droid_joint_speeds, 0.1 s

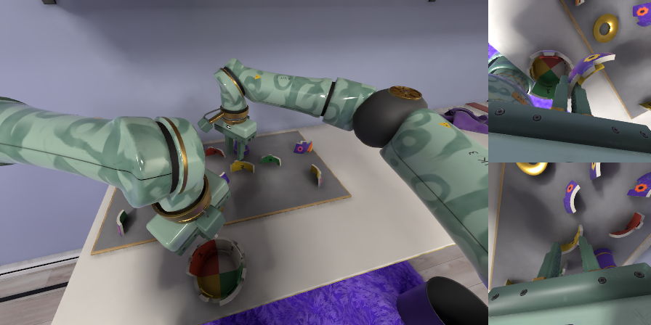R joints 106 9 -91 68 -121 108 -111, 586 -26 117, 2 2 -100, 71 71 3, 30. L joints 110 24 -86 134 126 -106 11, 341 40 143, 11 -9 -99, 73 -67 14, 8. Torso joints 238. Base. Camera 192 -9 460, 71 -8 -70, -11 -99 0

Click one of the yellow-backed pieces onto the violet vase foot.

[-0.01, -0.08, 0.01, -0.19, 0.03, -0.09, -0.22, 0.73, 0.05, -0.19, -0.03, -0.04, -0.06, 0.05, 0.19, 1.00, 0.000, 0.000, 0.000, 0.00]
